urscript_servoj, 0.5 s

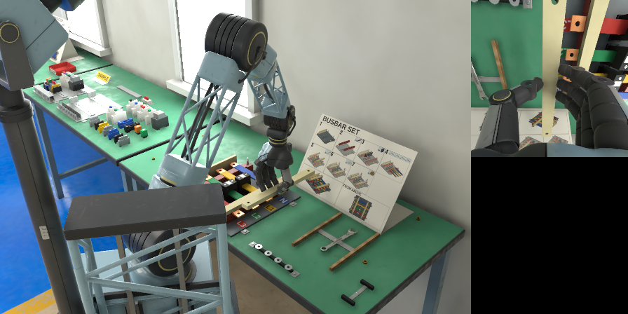R joints 58 28 21 115 -10 38 -66, 514 -372 136, 5 4 -100, 83 56 7, 24, tips 0 -24 175, 30 24 177, 0 24 177, -30 24 178. Torso joints 480. Base. Camera -882 -93 1066, 86 -9 -49, -13 -99 -4
servoj([1.0127, 0.4904, 0.3618, 2.0061, -0.1668, 0.6654, -1.1507])
rq_move(214)
set_thumb([0.000, -0.024, 0.175])
set_index([0.030, 0.024, 0.177])
set_middle([0.000, 0.024, 0.177])
set_ring([-0.030, 0.024, 0.178])
set_torso([0.480])
set_base([0.000, 0.000, 0.0000])

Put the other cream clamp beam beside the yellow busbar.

servoj([0.8219, 0.5275, 0.3811, 1.9266, -0.1957, 0.6971, -0.9343])
rq_move(239)
set_thumb([0.000, -0.003, 0.166])
set_index([0.030, 0.013, 0.174])
set_middle([0.000, 0.013, 0.174])
set_ring([-0.030, 0.011, 0.174])
set_base([0.000, 0.000, -0.0005])
